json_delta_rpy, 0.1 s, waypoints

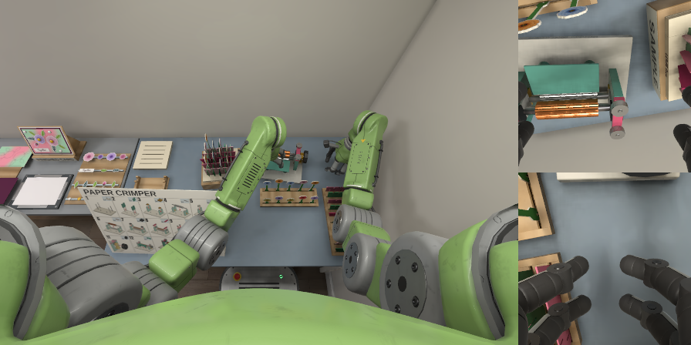R 526 -294 103, 3 15 -99, 99 -16 0, 24, tips 18 -20 147, 18 20 146, -18 20 146, -18 -20 146. L 515 -15 181, 30 3 -95, 18 98 9, 124, tips 19 70 146, 18 -70 146, -18 -70 146, -18 70 147. Base. Head 0 62. Camera 98 -1 850, 47 0 -88, 0 -100 0

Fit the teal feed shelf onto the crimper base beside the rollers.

{"right": {"position": {"x": 0.2, "y": -0.3, "z": -0.3}, "rotation": {"roll": 0.3, "pitch": 0.2, "yaw": 0.1}, "grip": 0.20, "thumb": {"thumb_x": 0.4, "thumb_y": -0.3, "thumb_z": 0.1}, "index": {"index_x": 0.0, "index_y": 0.1, "index_z": 0.0}, "middle": {"middle_x": 0.0, "middle_y": 0.3, "middle_z": 0.1}, "ring": {"ring_x": 0.0, "ring_y": -0.3, "ring_z": 0.1}}, "left": {"position": {"x": -1.0, "y": 1.3, "z": -2.0}, "rotation": {"roll": 0.8, "pitch": 0.1, "yaw": -0.1}, "grip": 0.99, "thumb": {"thumb_x": -0.1, "thumb_y": 0.0, "thumb_z": 0.0}, "index": {"index_x": 0.0, "index_y": 0.3, "index_z": -0.5}, "middle": {"middle_x": 0.0, "middle_y": 0.1, "middle_z": 0.1}, "ring": {"ring_x": 0.0, "ring_y": -0.3, "ring_z": 0.1}}, "base": {"forward": -0.1, "left": 0.1, "turn_left": 0.0}, "head": {"pan": 0.2, "tilt": -0.2}}
